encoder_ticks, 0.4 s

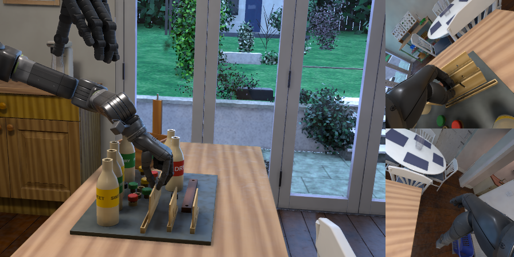R joints 115 38 -81 70 -109 94 -132, 595 -289 460, 0 0 -100, 94 -34 0, 96, tips 15 -12 123, 21 106 124, 4 106 125, -13 107 122, -28 104 102. L joints 67 23 -73 81 34 -77 66, 603 104 98, 0 0 -100, -99 -16 0, 0, tips 15 -39 124, 24 -53 125, 7 -53 125, -10 -40 60, -21 -39 54. Torso joints 324. Base. Camera 898 -899 494, -19 96 -23, 98 21 4
3351,2480,1121,2849,804,3120,545,96,15,-12,123,21,106,124,4,106,125,-13,107,122,-28,104,102,2814,2315,1220,2970,2432,1177,2797,0,15,-39,124,24,-53,125,7,-53,125,-10,-40,60,-21,-39,54,324,0,0,2048

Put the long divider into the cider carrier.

3352,2480,1121,2849,804,3121,545,96,15,-12,123,21,106,124,4,106,125,-13,107,122,-28,104,102,2905,2345,1259,3031,2523,1093,2738,0,17,-52,119,23,-46,123,6,-48,122,-10,-41,57,-21,-39,53,323,0,0,2048
